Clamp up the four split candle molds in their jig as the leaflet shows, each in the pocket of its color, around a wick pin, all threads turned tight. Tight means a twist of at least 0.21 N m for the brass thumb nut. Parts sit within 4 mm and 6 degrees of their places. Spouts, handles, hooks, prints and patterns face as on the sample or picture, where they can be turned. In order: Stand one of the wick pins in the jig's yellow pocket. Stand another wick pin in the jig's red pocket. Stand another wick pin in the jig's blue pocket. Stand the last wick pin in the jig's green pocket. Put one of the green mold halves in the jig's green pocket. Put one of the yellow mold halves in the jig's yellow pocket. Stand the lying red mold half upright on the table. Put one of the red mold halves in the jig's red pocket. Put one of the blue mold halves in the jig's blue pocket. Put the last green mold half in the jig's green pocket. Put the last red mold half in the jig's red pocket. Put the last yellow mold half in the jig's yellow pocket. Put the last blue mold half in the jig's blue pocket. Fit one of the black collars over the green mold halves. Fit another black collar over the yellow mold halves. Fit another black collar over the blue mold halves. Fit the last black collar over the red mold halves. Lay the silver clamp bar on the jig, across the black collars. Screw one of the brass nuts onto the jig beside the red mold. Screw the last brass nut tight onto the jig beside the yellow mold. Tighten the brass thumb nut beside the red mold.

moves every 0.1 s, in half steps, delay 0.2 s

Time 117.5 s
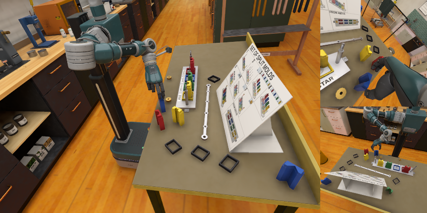C539 R481628438501600499519499402062t515508625i524585626m506585625r490541566l479539559e417558409

hold
hold
R500498504
hold
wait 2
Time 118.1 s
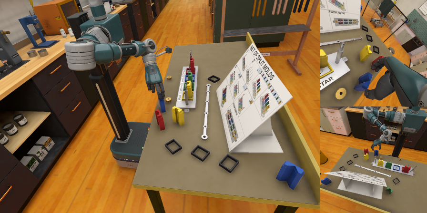C539 R481628438501600499519499402062t515508625i524585626m506585625r490541566l479539559e417558409

R498508502
R498520502
R498530502
R498534502
R498532502
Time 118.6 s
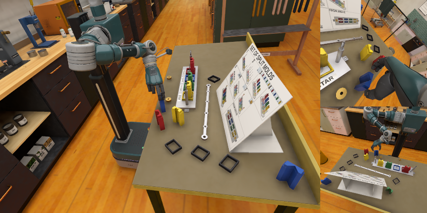C539 R481632438501600499519499402062t515508625i524585626m506585625r490541566l479539559e418559409

R498524502
R498512502
hold
hold
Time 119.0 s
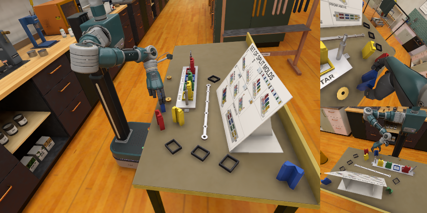C539 R481637438501600499519499402062t515508625i524585626m506585625r490541566l479539559e420561409

R498500504t500502500i500498500m500497500
R498502504t500507500i500492500m500495500
Rt500511500i500490500m500495500
R498502502i500495500m500495500
Rt500498500i499500500m500495500
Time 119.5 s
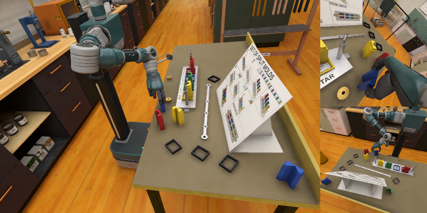C539 R481637438501600499519499402052t515513625i524579626m506581626r490541566l479539559e420561409

Rt501503499i499496499m500498499
Rt502514498i499491499m500494499r500500498l500501498
R498498502t502526495i499487498m500491497r500500497l501500497
R498488502t502527495i499487498m500489497l501501497
